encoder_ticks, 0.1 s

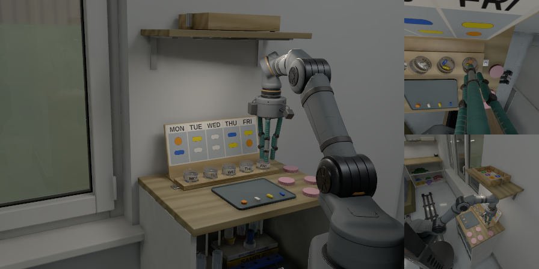R joints 78 -17 37 60 -31 100 -91, 308 -536 860, 0 0 -100, -1 -100 0, 25. Torso joints 565. Base. Camera 183 742 1253, 26 -93 -25, -96 -27 2
2937,1850,2474,2727,1700,3182,1017,25,565,0,0,2048

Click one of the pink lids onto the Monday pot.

3001,1774,2396,2860,1731,3109,1133,60,565,0,0,2048
